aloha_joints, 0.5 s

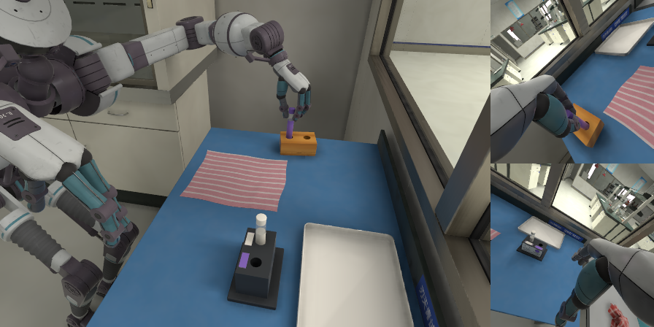R joints 143 75 -70 129 86 -93 53, 582 -313 1107, 0 0 -100, 100 0 0, 119, tips 21 -14 152, 34 130 154, 9 130 155. L joints 146 77 -99 111 84 -62 23, 729 406 956, 1 -1 -100, -97 24 -1, 10, tips 23 -40 154, 25 -75 156, 5 -68 156. Torso joints 271. Base. Camera 913 -521 1411, -29 77 -57, 94 35 0
[2.543, 1.344, -1.737, 1.934, 1.462, -1.081, 0.401, 0.09, 0.023, -0.040, 0.154, 0.025, -0.075, 0.156, 0.005, -0.068, 0.156, 2.495, 1.312, -1.218, 2.256, 1.504, -1.632, 0.927, 1.00, 0.021, -0.014, 0.152, 0.034, 0.130, 0.154, 0.009, 0.130, 0.155, 0.271, 0.000, 0.000, 0.000]

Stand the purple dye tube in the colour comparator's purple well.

[2.635, 1.306, -1.691, 1.880, 1.546, -1.202, 0.369, 0.00, 0.024, -0.061, 0.148, 0.027, -0.059, 0.151, 0.006, -0.063, 0.154, 2.493, 1.313, -1.220, 2.257, 1.502, -1.629, 0.927, 1.00, 0.021, -0.014, 0.152, 0.034, 0.130, 0.154, 0.008, 0.130, 0.155, 0.272, 0.000, 0.000, 0.000]
